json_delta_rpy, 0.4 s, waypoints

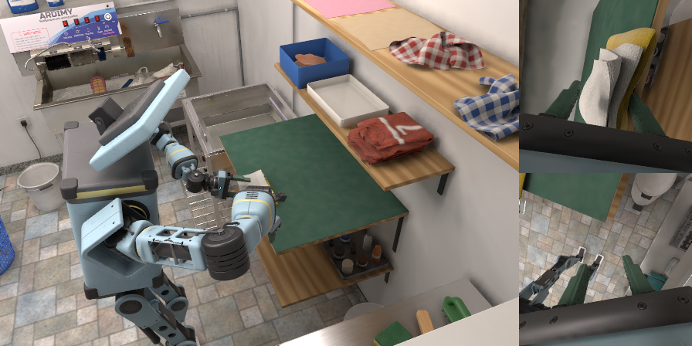R 401 -194 1054, 9 18 -98, 58 -81 -9, 50. L 441 187 929, 93 -23 -27, -28 0 -96, 72. Base. Camera 147 -1102 2092, 21 74 -64, 95 -31 -5

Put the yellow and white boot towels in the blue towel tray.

{"right": {"position": {"x": 0.2, "y": -0.1, "z": 0.1}}, "left": {"position": {"x": 2.6, "y": 0.0, "z": 8.3}, "rotation": {"roll": 0.0, "pitch": 1.5, "yaw": 0.0}}, "base": {"forward": 0.0, "left": 0.6, "turn_left": 0.0}}
